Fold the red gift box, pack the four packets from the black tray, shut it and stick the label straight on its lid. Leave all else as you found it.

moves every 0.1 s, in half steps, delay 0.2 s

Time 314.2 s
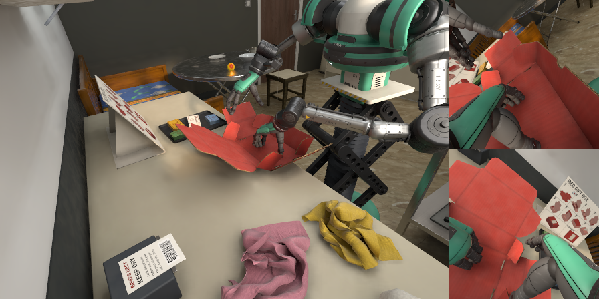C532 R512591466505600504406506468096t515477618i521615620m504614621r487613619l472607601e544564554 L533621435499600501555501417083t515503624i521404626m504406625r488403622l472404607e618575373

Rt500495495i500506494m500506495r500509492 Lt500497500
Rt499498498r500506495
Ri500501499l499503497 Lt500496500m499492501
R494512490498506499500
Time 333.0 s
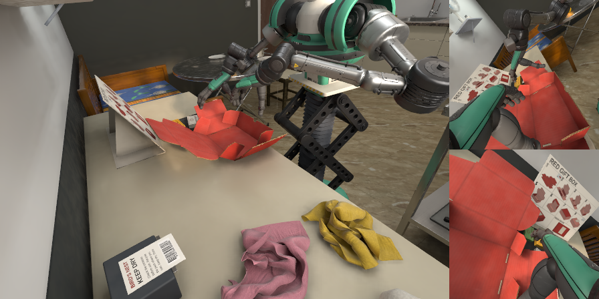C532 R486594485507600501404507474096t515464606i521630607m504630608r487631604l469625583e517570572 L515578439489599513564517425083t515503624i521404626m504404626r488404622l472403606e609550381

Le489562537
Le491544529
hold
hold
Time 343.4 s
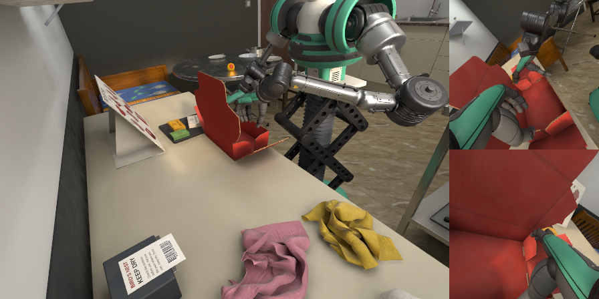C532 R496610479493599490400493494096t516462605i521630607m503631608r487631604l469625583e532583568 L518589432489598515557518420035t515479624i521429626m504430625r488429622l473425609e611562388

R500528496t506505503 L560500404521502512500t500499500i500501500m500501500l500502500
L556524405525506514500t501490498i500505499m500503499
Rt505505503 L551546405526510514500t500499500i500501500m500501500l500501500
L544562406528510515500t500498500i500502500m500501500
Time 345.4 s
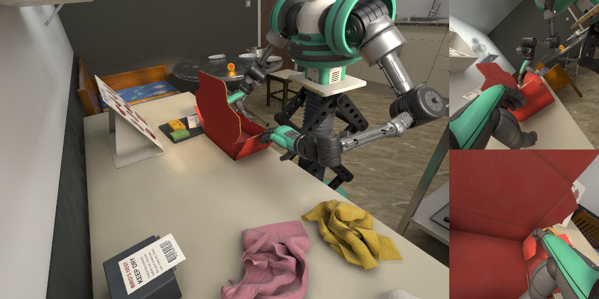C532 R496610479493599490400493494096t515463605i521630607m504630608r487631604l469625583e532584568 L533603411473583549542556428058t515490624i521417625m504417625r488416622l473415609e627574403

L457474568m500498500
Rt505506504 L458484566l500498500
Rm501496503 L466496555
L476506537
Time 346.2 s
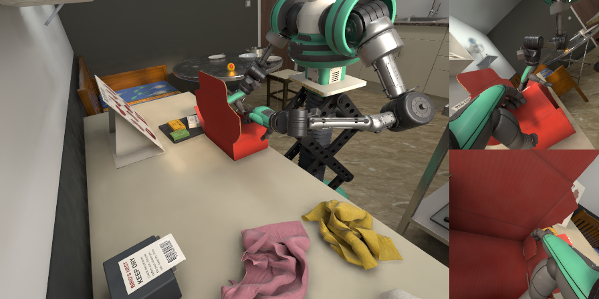C532 R496610479493599490400493494096t515463605i521630607m504630608r487631604l469625583e532583568 L520597432472583549542556428062t515492624i521416625m504414625r488414622l473411609e621577404

hold
L490512511i500497500m500500501
L483522523m500501500
L481530526i500496500
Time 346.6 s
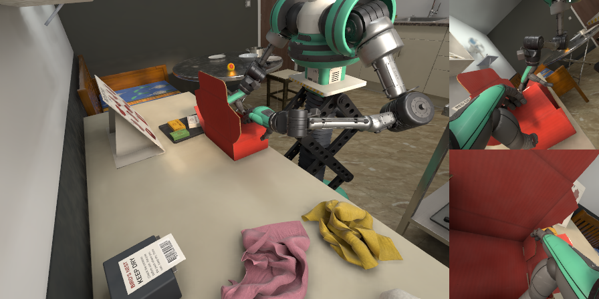C532 R496610479493599490400493494096t515463605i521630607m504630608r487631604l469625583e532583568 L520597432472583549542556429062t515492624i521416626m504414625r488414622l473412609e621577404

L483534523t500497500i500501500m500503500r500502500l500503500
Rm500497503 L486538520494500495500t500496500m500501500r500503500
L488538516486500491500t501490500i500506500m500502500r500504500l500504500
L492530512479496497500t501482498i500510499m500505499
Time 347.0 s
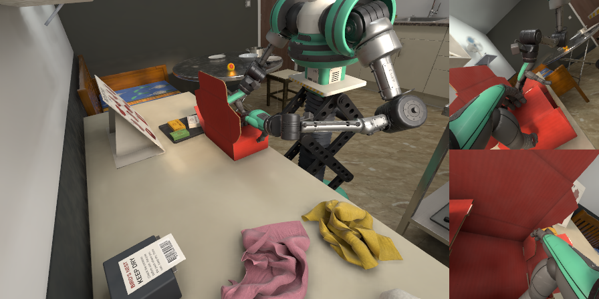C532 R496610479493599490400493494096t515463605i521630607m504630608r487631604l469625583e532583568 L517603438472583549542556429061t515491624i521415626m504415625r488415622l473414609e619580406

Rt506506504 L495518506476492504500t501481498i500511499m500506500r500505500l500505500
L498514504475490506500m500506500r500505500l500505500
Rm501497502 L500514504475492506500t500494499i500504499m500501500
L499516506474492508500t500501500i499500500m500498500
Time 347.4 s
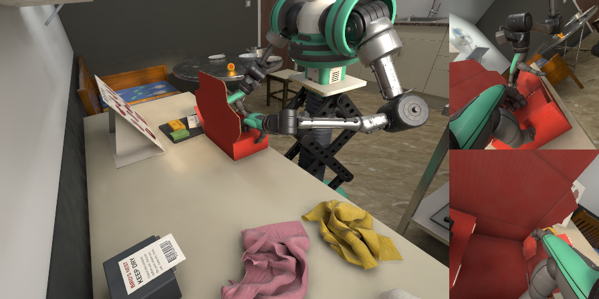C532 R496610479493599490400493495096t515463605i521630607m504630608r487631604l469625583e532584568 L516607439472589535545544422044t516480624i521421625m504421625r488420622l473419609e620579405

L497518505475492511500i500501500
Rt506505503 L498516504475492511500t501497500i500504500m500503500r500502500l500501500
L500516500475494511500r500505500l500504500
L502516501475494511500t500495500
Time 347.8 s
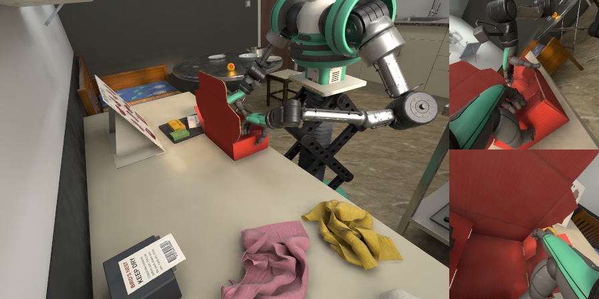C532 R496610479493599490400493495096t515463605i521630607m504630608r487631604l469625583e532583568 L517610440464592516547533418045t515481624i521422625m504420625r488423622l473421609e624577405

L503516499475494511500t500495499i500504500m500502500r500504500l500504500
L501516498475494511500m500502500
L501516498477496511500i500503500r500502500l500502500
L499512497486498507500t501497500i500503500m500502500
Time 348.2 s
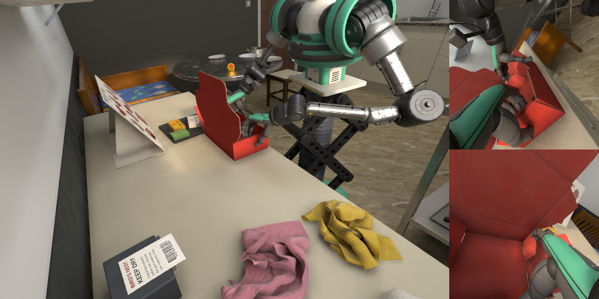C532 R496610479493599490400493495096t515463605i521630607m504630608r487631604l469625583e532584568 L517612439457590498549522415037t515477623i521425625m504424625r488428622l473426609e629576406

Rt505504503 Lr500501500l500502500
L497506496498498499500i501503500r500501500
Lt501496500i501504500m500502500r500502500l500502500
Rm500496502 Lt501494499i500505500
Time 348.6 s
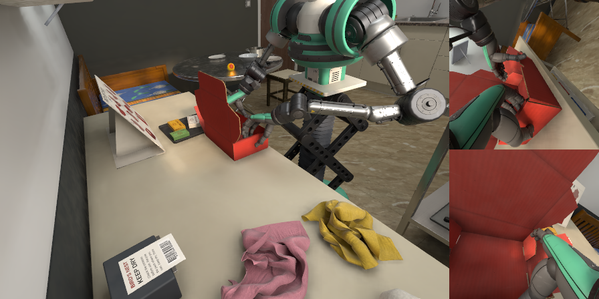C532 R496610479493599490400493495096t515463605i521630607m504631608r487631604l469625583e532584568 L517613439453588490549516414034t515475623i520426625m504426625r488430622l473428609e631576408

Lt501493499i500505500m500502500
Lt501491498i500506499m500503500r500502500l500502500
Lt501493499
Lt501496499i500504499m500501500r500502500
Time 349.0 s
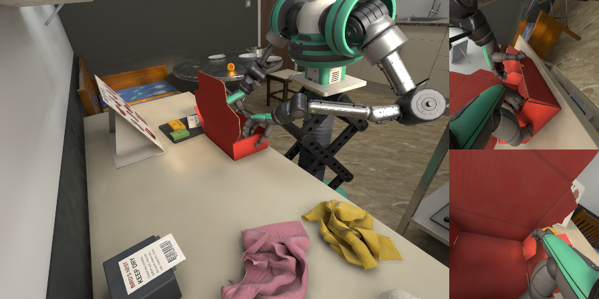C532 R496610479493599490400493495096t515463605i521630607m504631608r487631604l469625583e532584568 L518613439453587489550516415030t515474623i521429625m504429625r488431622l473429609e632576408

Rm499496503 Lt501498500i500502500m500499500
R499526497 L496504498501502494500t501499500i500501500
R499524497 L495508497500502485500
R497520496t505505503 L493512497500502476500
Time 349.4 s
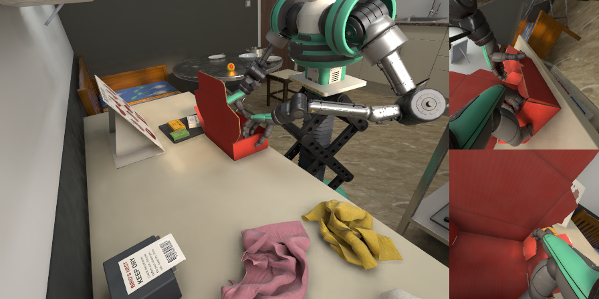C532 R496610479493599490400493494096t515463605i521630607m504631608r487631604l469625583e532584568 L518613439453587489550516415029t515474623i521429625m504430625r488434622l473431609e632576408

R497518496 L492514498500502471500
R497516496 L492512498501502470500t501497500
R499516497 L493512497501500470500
Rm501496502 L493512497500500471500t501496500i500502500l499501500
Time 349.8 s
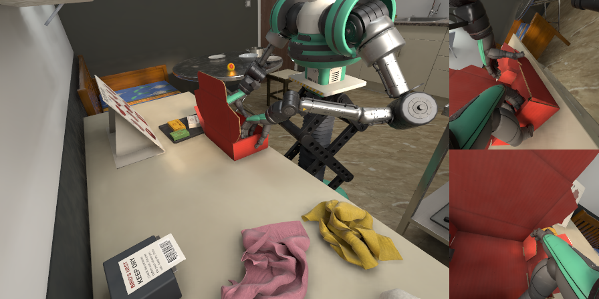C532 R496610479493599490400493495096t515463605i521630607m503630608r487631604l469625583e532584568 L517615439468594489550508414031t515475624i521429625m504429625r488434622l473431609e625577405

L492512498500502471500
L495510497500502476500t501498500r500501499l500501500
Rt504503502 L495506497500502487500t501499500i500501500
hold
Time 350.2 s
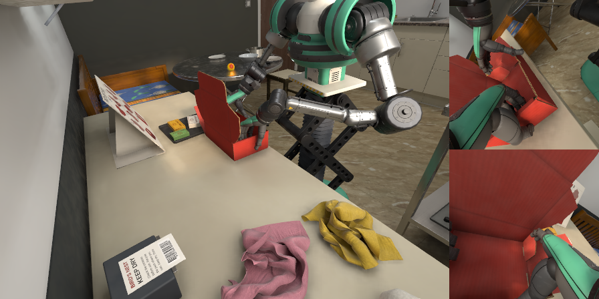C532 R496610479493599490400493495096t515464606i521630607m504630609r487631604l469625583e532584567 L517617439485598490550498414030t515474624i521430625m504429625r488434622l472432609e614578403

L498504499t500501500m500500501r500499500
Rt504502502m500498501 Lt500494499i500502500m500501501
Rt504502501 Lt501483495i500508498m500504499r500501500
Rm499498501 Lt502472490i500514496m500507497r500502500
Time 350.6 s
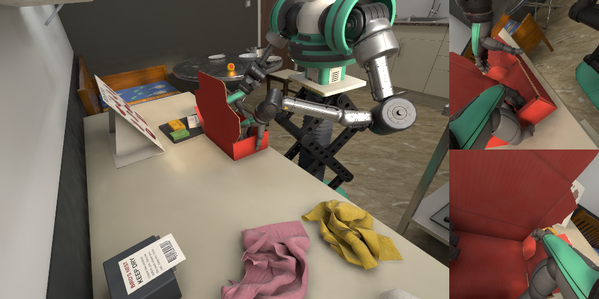C532 R496610479493599490400492495096t515464606i521630607m504630609r487631604l469625583e532584567 L517617439491599489549495413031t516475624i521430625m504429625r488434621l473432609e610579403

Rt503503502 Lt503470488i499515496m500507497r500503499
Rt503503502 L497500501504500502500t503471489i499515496m500506498r500503499l500501500
L499498497511498505500t503473490l500502500
Rt501501500 L502498496517498510500m500506499
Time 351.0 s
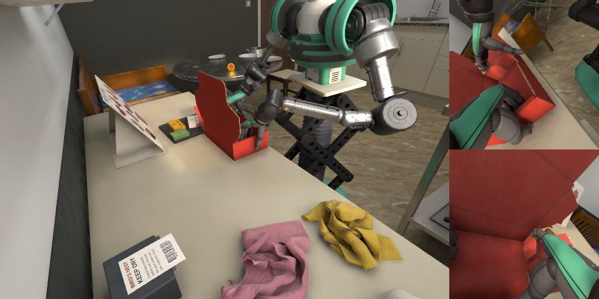C532 R496611478492599491401491495096t517464606i521630607m503632607r487631604l469625583e532584568 L517618438491599490549495413021t516469623i521433625m504433624r488435621l473432609e610579402

Rt501500500 L503498495521500512500
Rt501500500m500495503 L503498493523500513500t503475490i500517495m501508498r500504499l500503500
Rt501499499 L502498492523500513500m501508498
Rm501494504 L501500494522500515500i500516495m500508498r500504499l500503500
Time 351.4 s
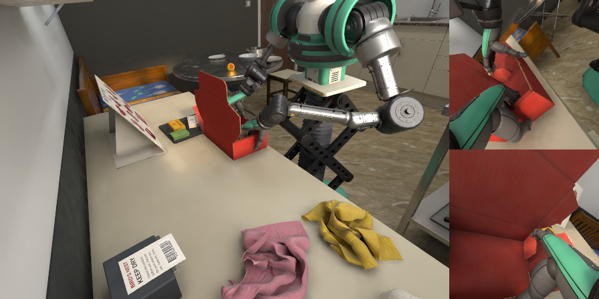C532 R496611478491599491401490495096t516465606i521630607m504632607r487631604l469625583e532584568 L517618438486599499550507414014t516464622i520435625m504435624r488436621l473434609e615578403

Rt500499499 L503500495520498514500t503482492i499514495m500506498r500501500l500503500
L503500495517498510500i499515495r500502500l500502499
Rm500493504 Lm500507498l501504499
Rt499499499 L499498497505500503500l501503499
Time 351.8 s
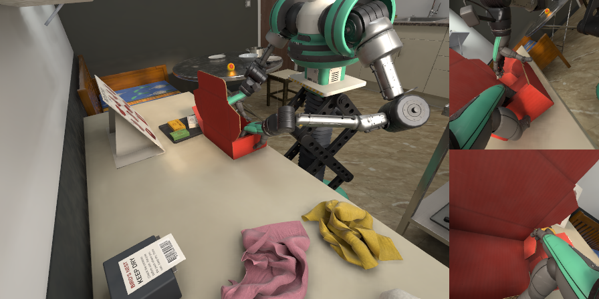C532 R496611478490599491401490495096t516464606i521630607m505632607r487631604l469625583e532584568 L518618437476596516548526416004t516459621i521440624m504439624r487437621l472435610e621579406

Rt499499500
Rt499500501
Rm499493504
Lr501503499l500502500
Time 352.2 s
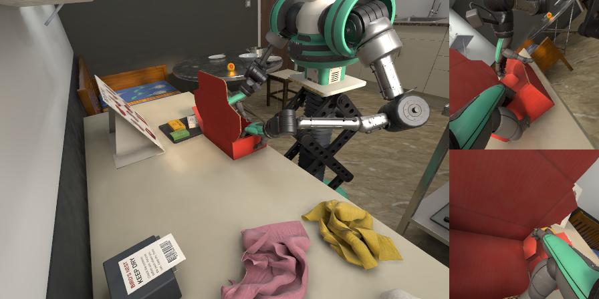C532 R496611478490599491401489496096t515463605i521630607m505631607r487631604l469625583e532584568 L518618437475595519548529417004t516459621i521441624m504440624r487438621l473435609e621579406

Rm499492504
Lt502484493i499512495
R500506500 Lt501493498i500505499m500502499r500501500l500501500
L500498500501498503500t500501500i500499500m500499500r499499500l500500499
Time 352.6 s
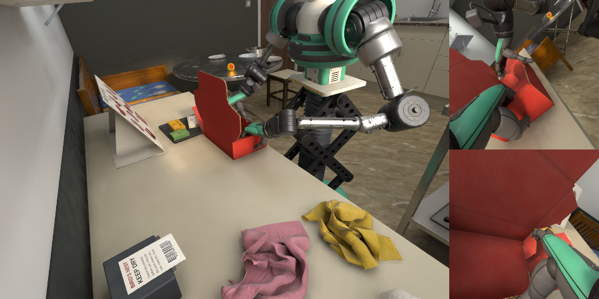C532 R496611478490599491401489495096t515464606i521630607m504631607r487631604l469625583e532584567 L518618437475595519548529417004t516459621i521441624m504440624r488438621l473435610e621579406

Rm499492505 L502492501497496512500t500501500i500499500l500499500
L504486502492492523500m500499500r500499500l500499500
L505484504487490527500
L503484504486488529500
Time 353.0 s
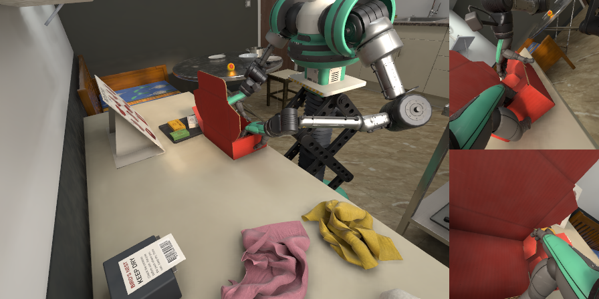C532 R496611478490599491401489495096t515463606i521630607m504631608r487631604l469625583e532584568 L518617437470594516548530417008t516462622i521439625m504438625r487437621l473434609e623579407

L503484504486488529500
Rt501500500m500491504 L504482502486488529500t500496499
L504482502486488531500t499495498l501503499
L503482504486490529500t499494498r500501499l501504499
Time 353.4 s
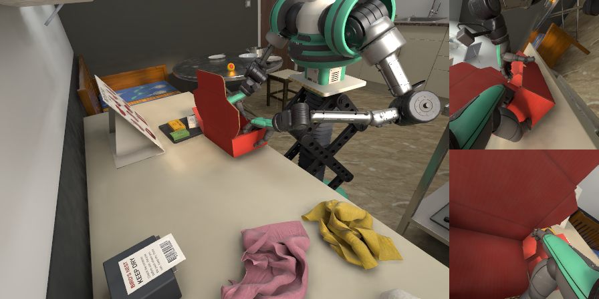C532 R496611478490599491401489495096t514463606i521630607m504631608r487631604l469625583e532584568 L518613437451587504548531418010t516464622i521439625m504438625r488436621l472431610e632578412

L501486503491492520500t499493497l501506499
Lt498491497
L500498500500498504500t498490497l501507499
Lt498501500i500499500m500499500r500499500l500502500
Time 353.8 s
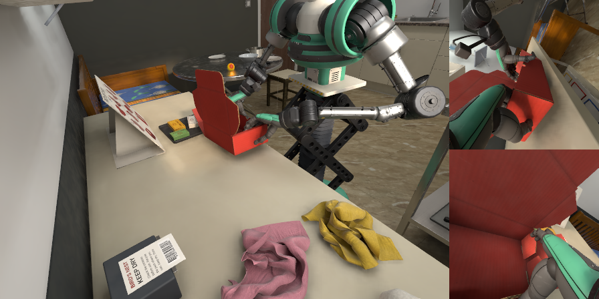C532 R496611478490599491401490495096t515463606i521630607m504630608r487631604l469625583e532584568 L518610437438579493548531418012t517466623i521439625m504438625r488436621l473430609e640577418

Rm500493504 Lt499498500i500501500m500501500
Lt500493499i499504499m500502500l500501500
Lt500489497i499505498m500503499
Lt500489497i500505499
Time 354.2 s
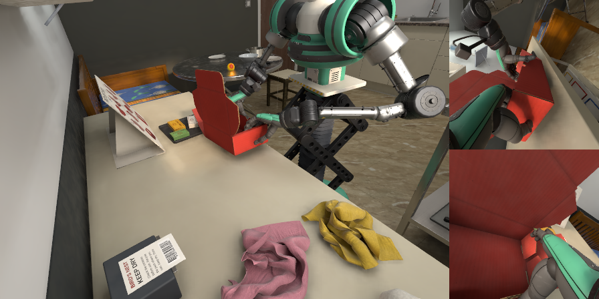C532 R496611478490599491401490495096t515463606i521630607m504630608r487631604l469625583e532584568 L518610437438578493548531418014t516468623i521439625m504438625r488435621l473430610e640577419

Rm500493504 L497506501i500502500m500502499e500504509
L499514502e499504511
Rt500501499 L499518502
L499522502
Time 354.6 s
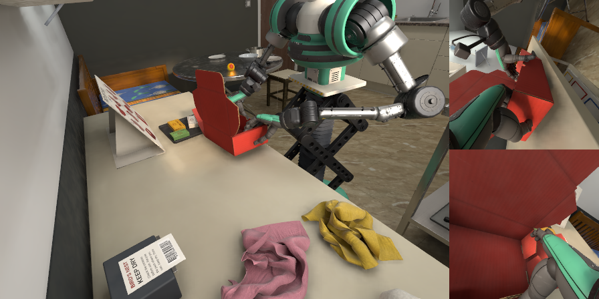C532 R496611478490599491401489495096t515463606i521630607m504630608r487631604l469625583e532584568 L518611437438578493549531418010t516466623i521443624m504440624r488434621l473429610e641578420

Rm500493504 L497520501t500490497m500502500
Rm500493504 L499522502
L499522502i500502499m500503499l500502499
Rt501499500 L499520502
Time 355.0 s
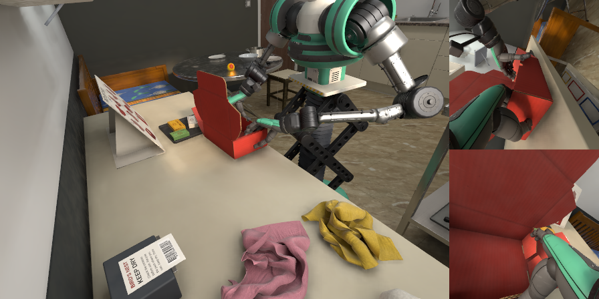C532 R496611478489599491401489495096t515465606i521630607m504630608r487631604l469625583e532584568 L518615437437578493548532418008t516465623i521443624m504440624r488435621l473430610e641578421

L497514501t500491497i500503499
Lm501503499
Lt502492498
hold
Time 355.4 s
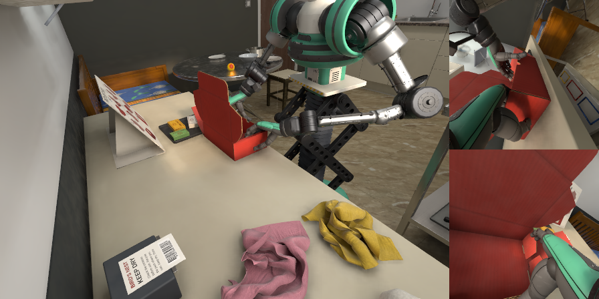C532 R496611478489599491401489495096t515464606i521630607m505630608r487631604l469625583e532584568 L518618437437577493548532418006t514463622i521443624m503440624r488435621l473431609e640578421

R498504499 L497506501t502494498m500503499
R500470504501498494500 L497500501t501497500i500501500m500501500l500501500
R500430509501494494500m499493503 L497494501t500501500i500499500m500499500l500499500
R483422517504478495500m499501499 L497488501t500501500i500499500m500499500r500499500
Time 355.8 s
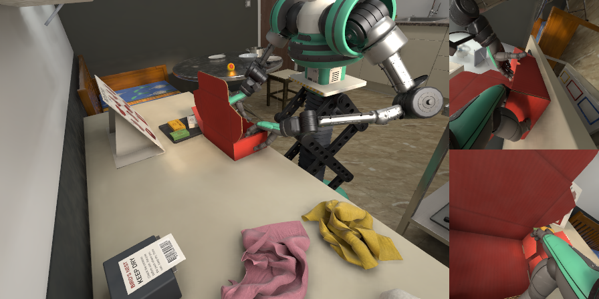C532 R496611478490599491401490495096t515464606i521630607m505629609r487631604l469625583e532584568 L518618437437577493548532418006t514463622i521443624m504440625r488435621l473431609e640578421

R468442522507458494500m500506497 L500482500t500499500i500501500m500501500r500501500l500501500
R454466527509446495500e465454561 L503460504501502489500t500499500i500501500m500500499r500499500l500501500
R450478527509444495500 L505436509500504476500t500501500i500498500m500498500r500497500l500498500
R447486528509444495500m500501499 L504422511498504466500t500503499i500495500m500496500r500496500l500495500e457506460
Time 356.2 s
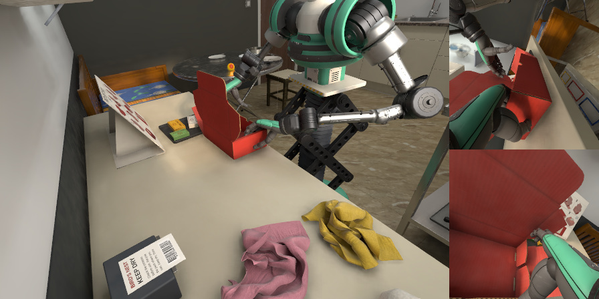C532 R493598481495600493402493480096t515464606i521630607m504627610r487631604l469625583e528580571 L518616437437578493548532418010t514465623i521442624m504439625r488434621l473430609e640578421

R448486527507444494500 L502422510500502462500t500499499i500498500m500499500r500501500l500498500
R449488525507446494500 L480442524503498460500t500505500i500493500m500494500r500497500l500495500
R450486523507448494500 L450468541506496454500t501513502i500488501m500489501r500491500l500493500e355534470
R452488528506446496500 L427486552508494451500t501519502i500482501m500485501r500485500l500486500e325538496
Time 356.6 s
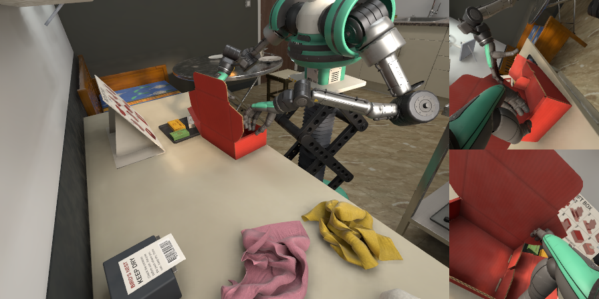C532 R482594488501600499421500438096t515464606i521630607m504630608r487631604l469625583e522570582 L519600439458591494553519417014t514467622i521439624m504437625r488433621l473426609e632579413

R452488537505446498500 L420490558510494450500t501521501i500481501m500484500r500483500l500485499e320524513
R460490552501444498500 L435514549508496460500t500518500i500483500m500484500r500485500l500487498
R471488566495444497500 L461554532505498476500m500489500r500492500l500494498
R482486577491444500500 L484580515502498490500m500494500r500497500l500499500
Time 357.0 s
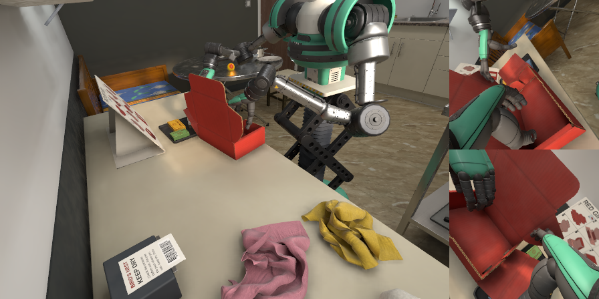C532 R472591495503600504451505413096t515464606i521630607m504630608r487631604l469625583e518562587 L506598450492600499560504420056t515489625i521417626m504418625r487414621l473409608e599585410

R487488584488446501500 L498582504l500501501
R487490589487446500500 L500568500
R486492591487444500500 L500556500
R488494567491458500500 L500536500
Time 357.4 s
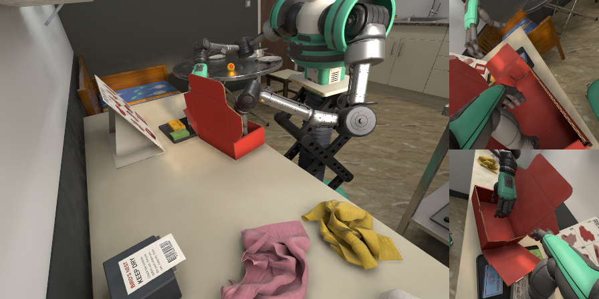C532 R468588511501600497488498401096t515464606i521630607m504630608r487631604l469625583e521557597 L503613453501600500561500421072t515497624i521410625m504410625r487409621l473408608e592586414

R494498532496480498500 L500514500
hold
hold
L500500500
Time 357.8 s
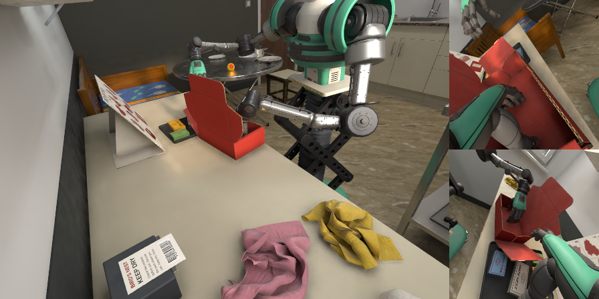C532 R466587522502600491512491401096t515464606i521630607m504630608r487631604l469625583e523554601 L503620454500600500561500421072t515497624i521410625m504409625r487409621l473409609e595587415

hold
L500500500
Rt500502503i500496504m500499502
Rt501508509i500492508m500493507r500496504l501499502
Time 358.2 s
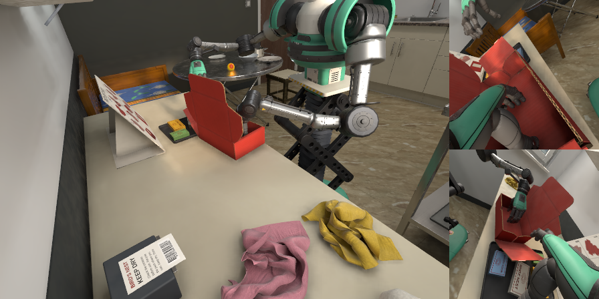C532 R466587522502600492512492401096t515464606i521630607m504630608r487631604l469625583e523554600 L503620454500600500561500421072t515497624i521410625m504409625r487409621l473409609e595587415

Rt502516513i500482514m500485513r500492508l501495507
Rt499519512i500483512m500482513r500482514l502486514
Rt500515508i501489507m500488508r500481513l502483515
Rt499509504i500492504m500490505
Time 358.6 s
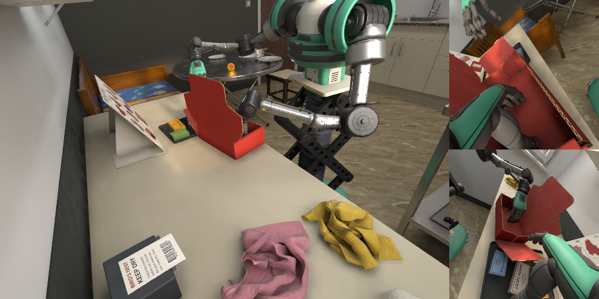C532 R466587522502600492512492401096t517476618i521618619m504619619r487625610l470621588e522554600 L503620454500600500561500421072t515497624i521410625m504409625r487409621l473409609e595587415

Rr500493503
Rr500497501l500496503
Rm500499500l500497502 L500500500
Rl500499501 L500506500
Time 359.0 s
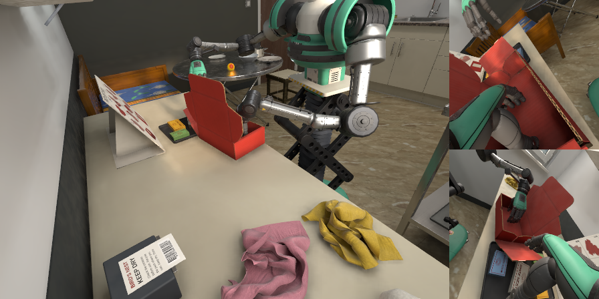C532 R466587522502600492512492401096t516488623i521606624m504607625r488608621l472606601e522554600 L503620454500600500561500421072t515497624i521410625m504409625r487409621l473409609e595587415

L500512500
L500516500
L500514500
L500516500
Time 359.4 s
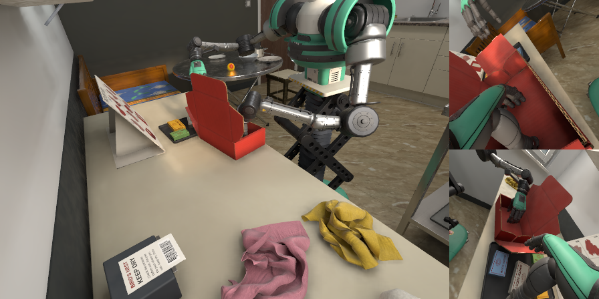C532 R466587522502600492512492401096t516488623i521606624m504606625r488607621l472605602e523554600 L503620453499600500561500421072t515497624i521410625m504410625r487409621l473409609e595587415

Lm499498500
Lm499497501
Lt501498501
Lm499496501
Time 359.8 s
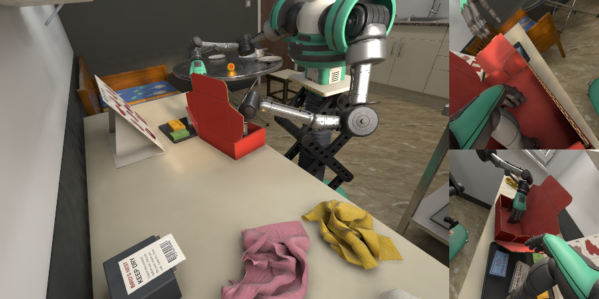C532 R467587522502600492512492401096t515488623i521606624m504606625r488607621l472605602e523554600 L502621454499600500561500421073t515498624i521410625m504411625r487409621l473409609e595587415

hold
L501518498t501497500m499495501
Rt500505501i500496501m500499500r500499500l500499501
R497502501494496499500t500511501i500489501m500493500r500493500l500495503 Lm499494501
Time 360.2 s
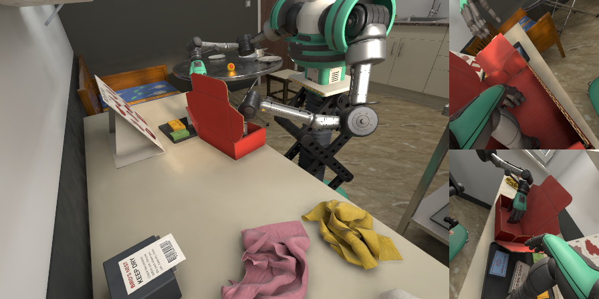C532 R467587522502600492512492401096t515488623i521606624m504606625r488607621l472605602e523554600 L502621454499600500561500421073t515498625i521410625m504411625r487409621l473409608e595587415

R495506502488490497500t499515501i500485501m500488500r500488500l501491504
R492508503483486494500t499513500i500487500m500488500r500488500l501492504 Lt501497501m499494501
R492508503481486493500t500511500i500488500m500488500r500488500l500493503
R493508501481486493500t500512500i500488500m500488500r500488500l500493503 Lt501496501m499493501
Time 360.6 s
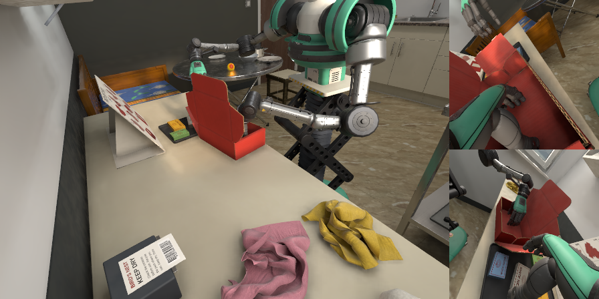C532 R466588522504599487516486402078t515502625i521592625m504597625r488597622l472597606e523555600 L502621454499600500561500421073t515498624i521410625m504411625r487409621l473409608e595587415

R493508501483486494500t500513500i500488500m500488500r500488500l500492502
R493508501482486496500t500512500i500488500m500488500r500488500l500489501
R492510503482486496500t500509500i500489500m500488500r500488500l500488500
R491512505483486494500t500508500i500495500m500488500r500488500l500489500
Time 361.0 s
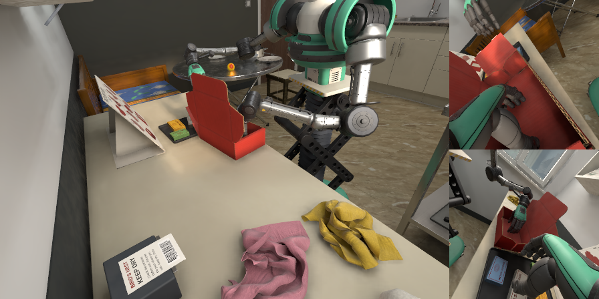C532 R466589522510596474525472407047t515517625i521577625m504581625r488581622l473587609e522558597 L502621454499600500561500421073t515498625i521410625m504410625r487409621l473409608e595587415

R490512507484486492500t500502500i500496500m500495500r500495500l500489500 Lm499494502
R490516507484486492500t500503500m500496500r500496500l500495500 Lt501496500
R488520507484484492500t500503499i500496500m500499500l500496500 L503520499m499493502
R484524510485484493500t500500499i501500500r500499500l500499500
